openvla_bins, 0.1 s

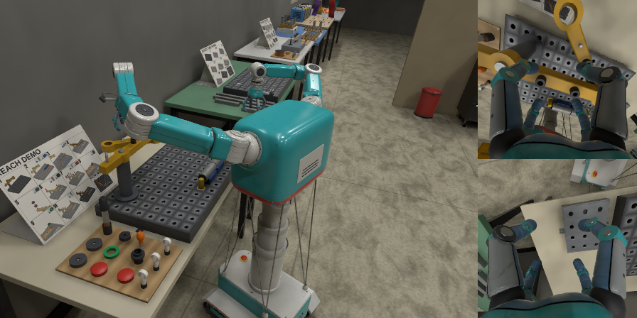R 80 -264 1833, -8 86 50, -95 9 -30, 80, tips 0 -47 123, 47 0 123, 0 47 123, -47 0 123. L -437 -135 1362, -7 86 51, -75 -38 54, 74, tips 0 44 123, 43 0 123, 0 -44 123, -43 0 123. Base. Camera 868, 7 -86 -50

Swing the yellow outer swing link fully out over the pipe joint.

128 128 128 128 128 128 162 128 128 128 128 128 128 128 128 128 128 128 128 112 127 130 129 116 120 151 128 128 128 128 128 128 128 128 128 128 128 128 128 128 128
